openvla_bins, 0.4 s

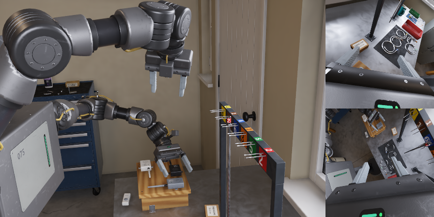R 13 -52 918, -2 70 71, 98 15 -12, 64. L 62 255 1402, 41 72 -56, -84 6 -54, 110. Camera 1667, -5 -95 -31

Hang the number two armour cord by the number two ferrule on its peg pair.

157 134 138 133 185 144 132 128 128 128 128 128 128 255
